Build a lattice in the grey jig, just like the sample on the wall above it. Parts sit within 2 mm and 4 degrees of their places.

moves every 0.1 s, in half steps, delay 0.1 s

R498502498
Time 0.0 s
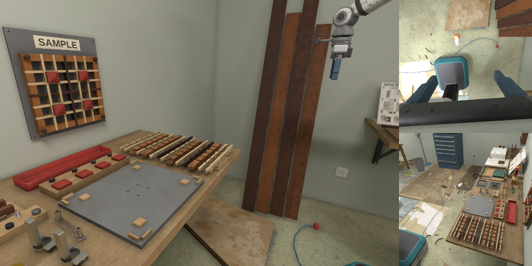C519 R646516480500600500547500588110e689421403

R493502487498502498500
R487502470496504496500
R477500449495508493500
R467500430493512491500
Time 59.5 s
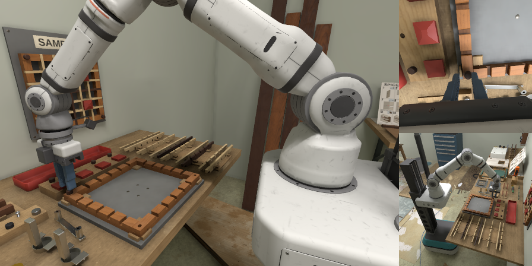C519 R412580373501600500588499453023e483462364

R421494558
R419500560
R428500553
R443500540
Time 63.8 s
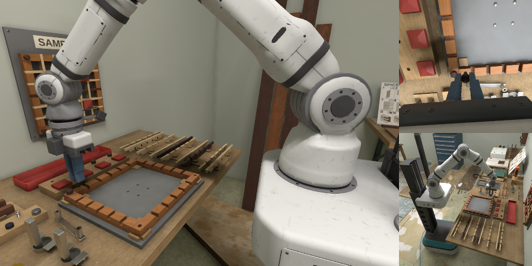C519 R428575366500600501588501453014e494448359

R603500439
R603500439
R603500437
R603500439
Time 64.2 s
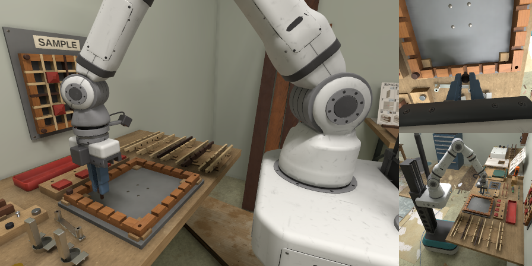C519 R448575354499600500588501453014e504439353

R594504444
R581508452
R560514464
R537520478
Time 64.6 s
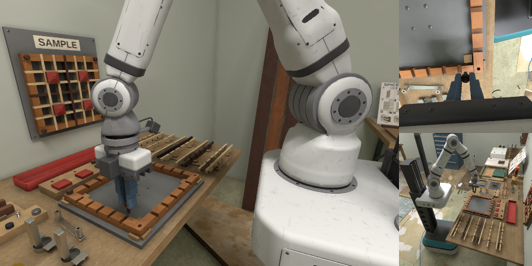C519 R466576343500600500588501453014e511435347

R517520488
R507512495
hold
hold
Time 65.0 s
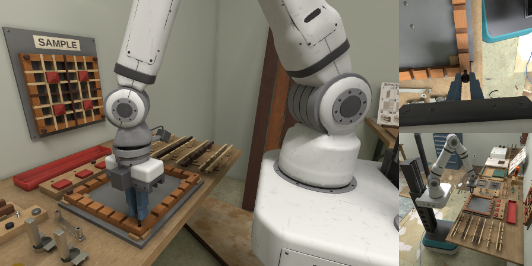C519 R470579341500600500588500453014e509436346

hold
hold
hold
R500502502
R498506502
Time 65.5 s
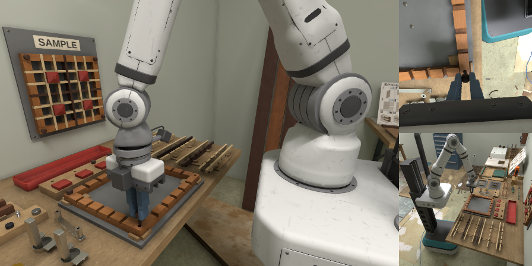C519 R470579341500600500588500453014e509436346

R498508502
R498508500
R500508500
R500510500
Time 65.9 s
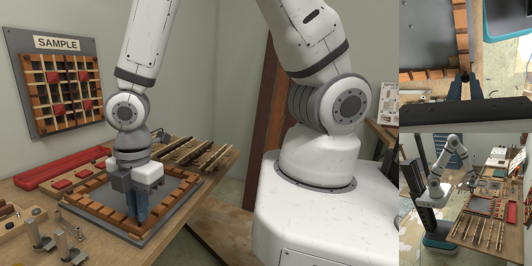C519 R470581341500600500588500453014e508437346

hold
hold
hold
R502506500
R502510500
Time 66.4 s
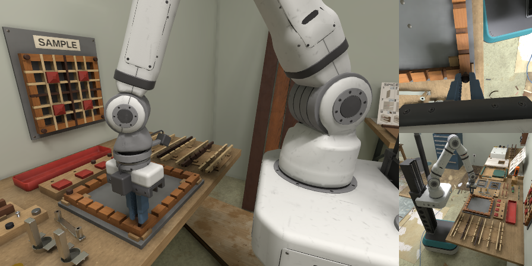C519 R470582341500600500588500453014e507438346

R500512500
R500514500
R500514500
R500514500
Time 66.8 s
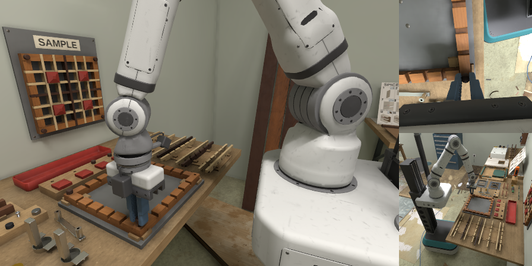C519 R470583341500600500588500453014e506439346

R500514500
R500514500
R500514500
R502514500
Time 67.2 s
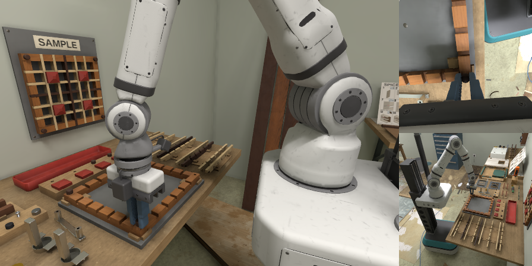C519 R470585341500600500588500453014e504440346

R502514500
R502514500
hold
hold
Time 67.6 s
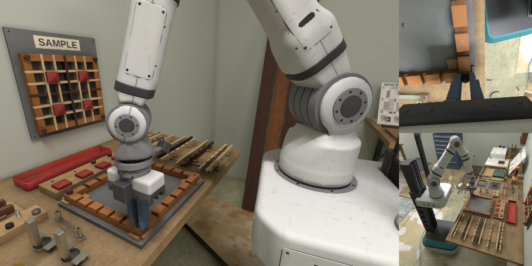C519 R470586341500600500588500453014e504440346

R500508500
R500506500500500498510
R500504500500500498509
hold
hold
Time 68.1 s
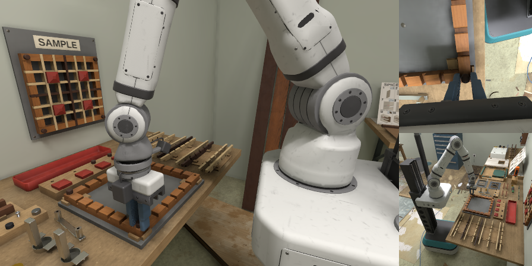C519 R470586341500600500588500453023e503441346

R500500500
R500486500
R498472504
R486462521
R470464541500500500507
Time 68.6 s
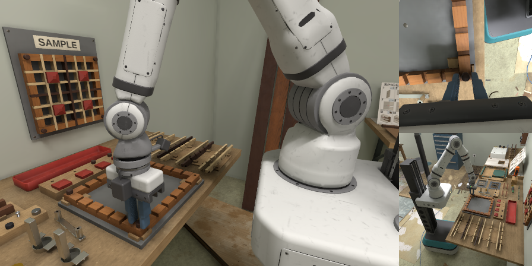C519 R469583342500600500588500453023e507438347

R447476565
R435490580
R430500589
R428502591
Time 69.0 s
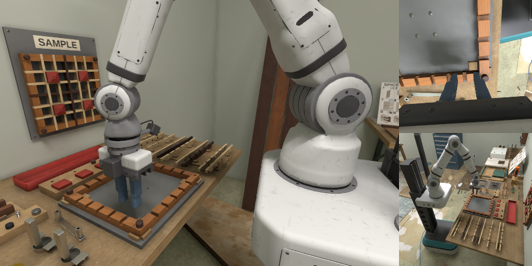C519 R459579355501600500588499453030e504440356

R428502591
R428502589
R428500589
R430500591
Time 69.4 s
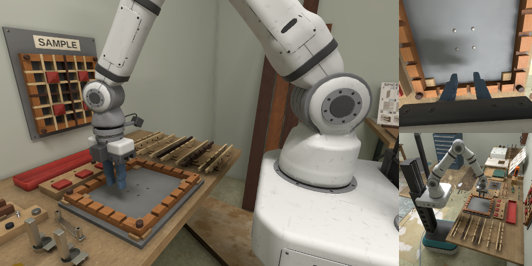C519 R444579373501600500588499453030e498446365

R430500591
R428502589
R428500589
R428500589
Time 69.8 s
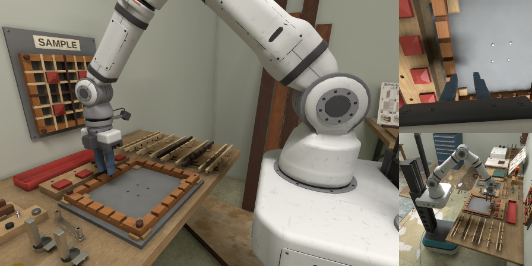C519 R430579391501600500588499453030e491455375

R430500591
R430502587
R435500582
R444500571
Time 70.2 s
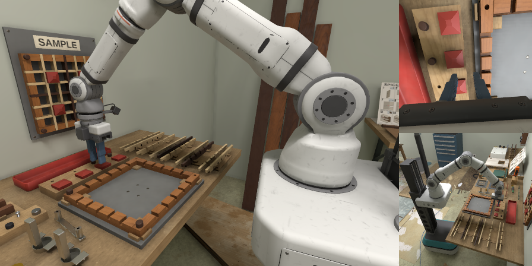C519 R416579409501600500588499453030e485467384

R456500556
R468500541
R482498522
hold
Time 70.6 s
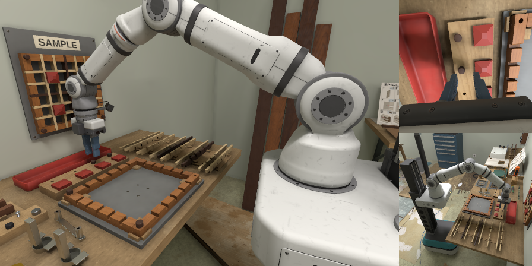C519 R408580419501600500588499453030e482475388

hold
hold
hold
R500516500
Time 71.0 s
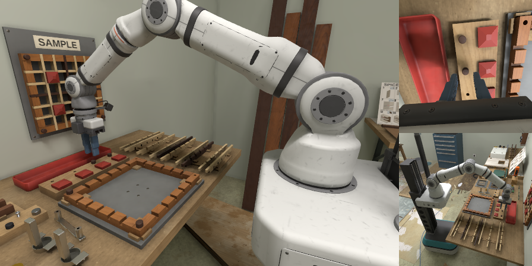C519 R407579420501600500588500453030e482475388

R500530500
R500540500
R500534500
R500526498
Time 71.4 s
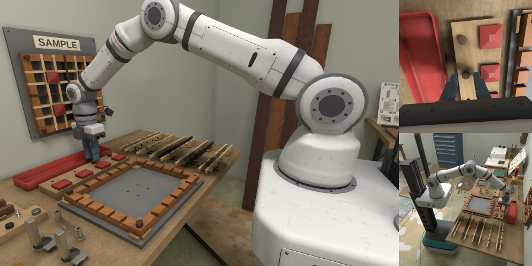C519 R407586420501600500588499453030e480478389

R500516498
R500506500
hold
R500500500500500500470
R500500500
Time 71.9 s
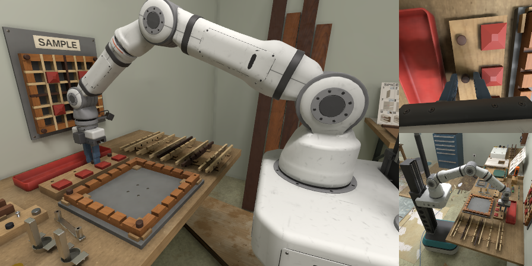C519 R407588420501600500588500453030e480479389

hold
hold
hold
hold
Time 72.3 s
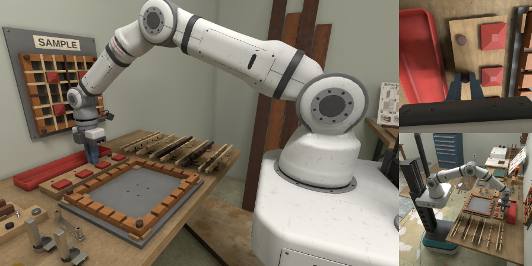C519 R407588420501600500588499453014e480480389

R500498500
R500488500
R500476500
R502458500
R508448501
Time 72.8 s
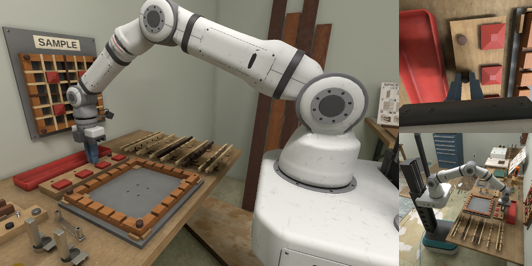C519 R407585420501600500588500453014e481477389

R532448503
R561456509
R587472513
R599488515
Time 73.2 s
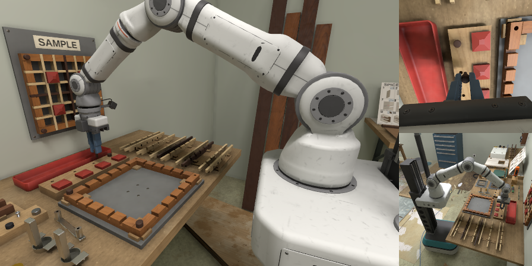C519 R415576421500600500588500453014e488465389

R603500515
R601502515
R589506513
R573512510
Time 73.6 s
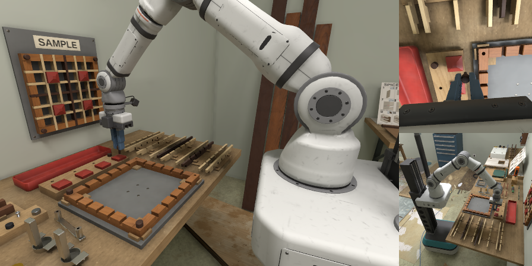C519 R435575424500600500588500453014e498454390

R548520507
R528522505
R510514503
R504506500
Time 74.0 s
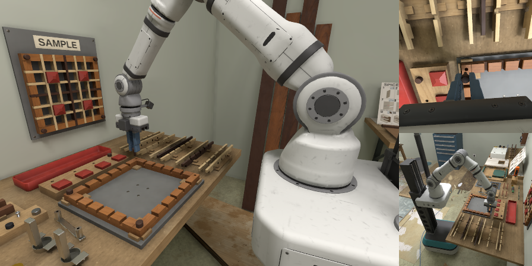C519 R444579425501600500588499453014e500453392

hold
hold
hold
R498502502
R498506502
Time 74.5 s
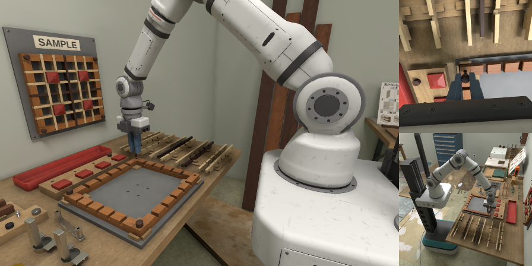C519 R444580425501600500588500453014e499453392

R500508502
R502508500
R502508500
R500510498
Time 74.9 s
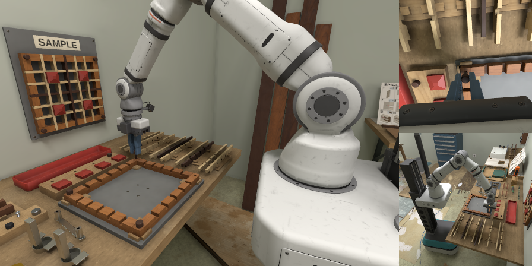C519 R444581425501600500588500453014e499454393

hold
hold
R500502500
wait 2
R500506500
R500510500
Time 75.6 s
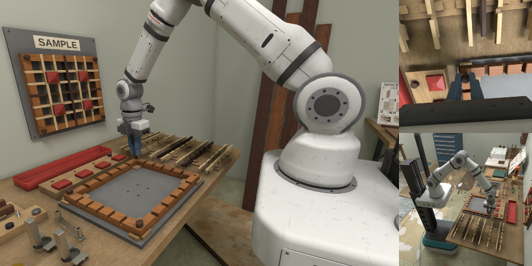C519 R444582425501600500588500453014e498455393

R500514500
R500514500
R500516500
R500516500
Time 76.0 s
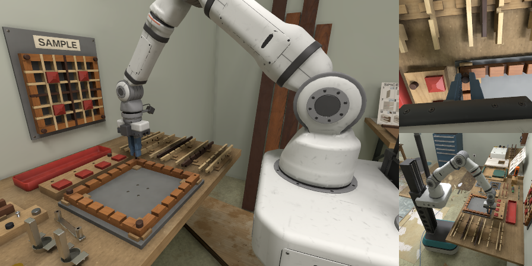C519 R444583425500600500588500453014e498456393

R500518500
R500518500
R500520500
R500520500
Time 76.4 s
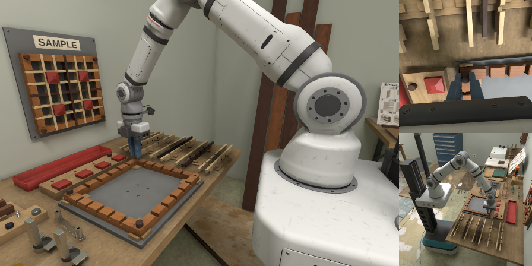C519 R444584425500600500588500453014e497457393

R500520500
R500518500
hold
hold
